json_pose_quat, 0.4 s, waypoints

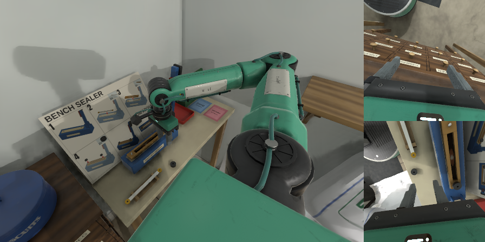R 399 -388 143, -1 0 -100, 98 -20 -1, 40. L 396 421 148, 0 0 -100, 0 100 0, 110. Base. Head -56 43. Camera 109 -69 631, 40 -61 -68, -83 -56 1
{"right": {"position": [0.399, -0.388, 0.143], "rotation": [0.003, -0.774, -0.633, 0.005], "gripper": 0.040}, "left": {"position": [0.396, 0.421, 0.148], "rotation": [0.002, 0.000, -1.000, 0.000], "gripper": 0.110}, "base": [0.000, 0.000, 0.000], "head": [-0.979, 0.744]}

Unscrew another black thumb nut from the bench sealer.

{"right": {"position": [0.447, -0.401, 0.142], "rotation": [-0.001, -0.943, -0.333, 0.001]}, "left": {"position": [0.395, 0.421, 0.148], "rotation": [0.003, 0.000, -1.000, 0.001]}, "head": [-0.977, 0.745]}
